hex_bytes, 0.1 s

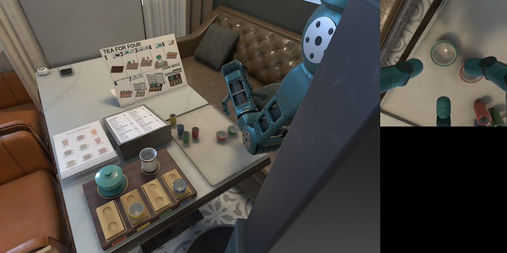R 211 602 712, 0 100 0, -79 0 -61, 55, tips 0 -36 152, 31 18 152, -31 18 152. Base. Camera 726, 1 69 72, 100 -2 0

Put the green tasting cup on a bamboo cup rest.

80280186B800800800A13800800800800800800800800800800800800
